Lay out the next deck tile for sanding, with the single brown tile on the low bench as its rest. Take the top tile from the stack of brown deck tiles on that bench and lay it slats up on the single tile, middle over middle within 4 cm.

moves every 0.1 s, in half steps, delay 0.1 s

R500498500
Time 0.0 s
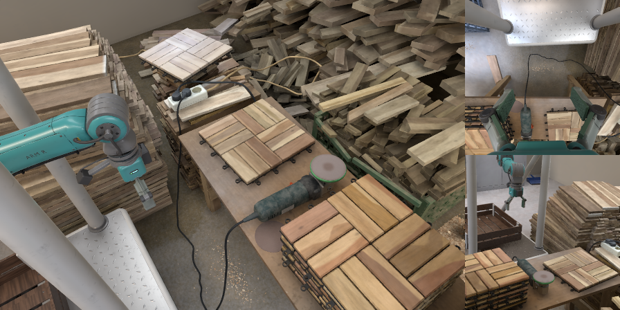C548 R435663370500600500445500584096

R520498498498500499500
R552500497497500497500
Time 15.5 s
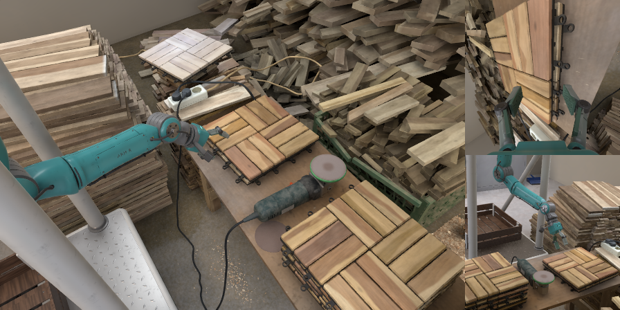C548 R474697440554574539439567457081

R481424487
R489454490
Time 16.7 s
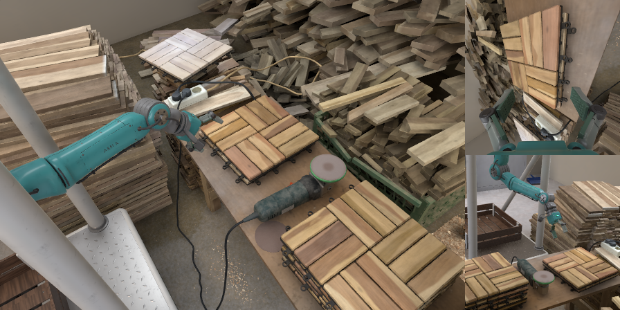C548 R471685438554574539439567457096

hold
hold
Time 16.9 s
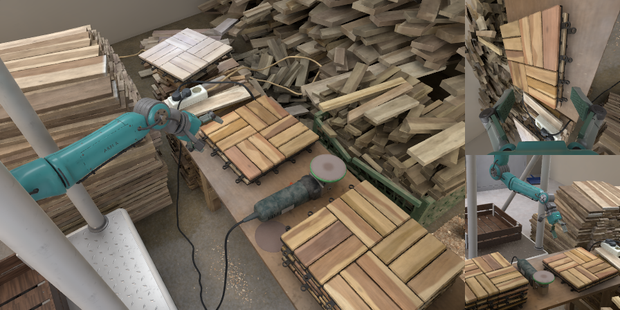C548 R471685438554574539439567457096

done
